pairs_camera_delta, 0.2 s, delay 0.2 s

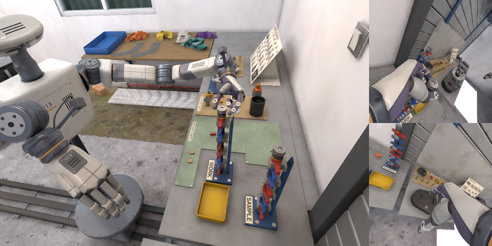R -183 158 491, 9 74 67, 87 27 -41, 96, tips 15 -12 123, 21 106 124, 4 106 125, -13 107 122, -28 104 102. L 133 -48 736, -55 80 -25, -77 -38 51, 27, tips 15 -18 124, 15 -76 125, 6 -44 74, -10 -40 66, -22 -39 60. Camera 833, -9 -74 -67

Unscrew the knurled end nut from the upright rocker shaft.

R: position x=+0 y=+0 z=+0 | L: position x=-9 y=+13 z=-5 rotation rx=-0.1 ry=-0.1 rz=+0.0 grip=-8 thumb thumb_x=+0 thumb_y=-4 thumb_z=+0 index index_x=+0 index_y=+5 index_z=+0 middle middle_x=+0 middle_y=+0 middle_z=+0 ring ring_x=+0 ring_y=+0 ring_z=+0 little little_x=+0 little_y=+0 little_z=+0
